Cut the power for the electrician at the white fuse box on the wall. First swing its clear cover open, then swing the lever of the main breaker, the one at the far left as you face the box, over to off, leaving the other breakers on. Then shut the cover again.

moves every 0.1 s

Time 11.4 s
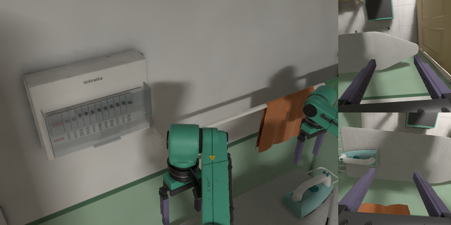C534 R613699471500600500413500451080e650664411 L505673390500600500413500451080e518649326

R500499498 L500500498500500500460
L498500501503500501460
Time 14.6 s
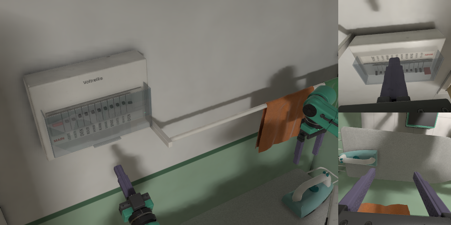C534 R613699471500600500413500451080e650664411 L461667428455466582412500452000e482700307

hold
hold
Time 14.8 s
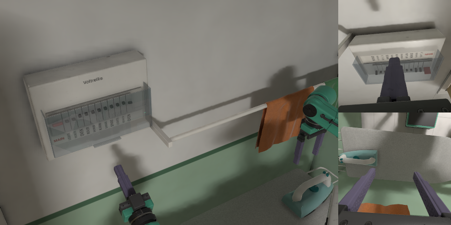C534 R613699471500600500413500451080e650664411 L461666428455466582412500452000e482700307

hold
L496495506
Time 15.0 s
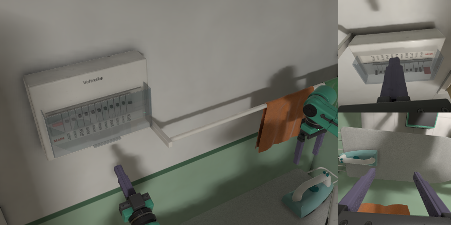C534 R613699471500600500413500451080e650664411 L460666428455466582412500452000e482700307

L491491514
L487488523e498486524
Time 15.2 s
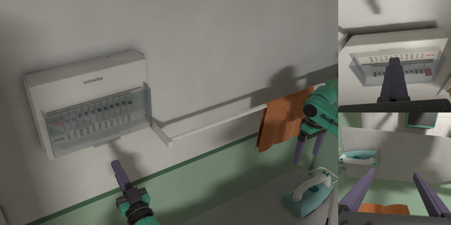C534 R613699471500600500413500451080e650664411 L458664432455466582412500452000e482698310

L483485528500499500500e499483529
L483482527e501483530
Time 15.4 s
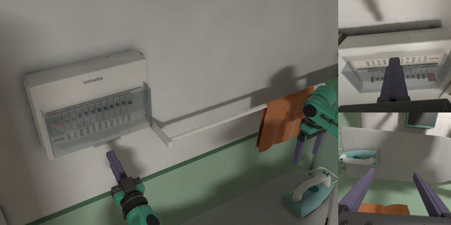C534 R613699471500600500413500451080e650664411 L455661437454466582413500451000e482694316

L486483522
L492481511
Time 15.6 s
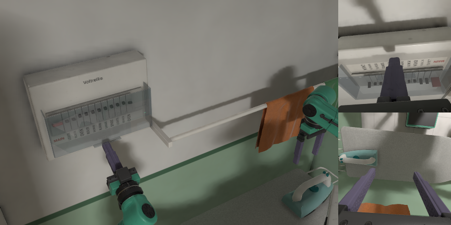C534 R613699472500600500413500451080e650664411 L451658443454466582413500451000e482692322

L498480501
L504483492
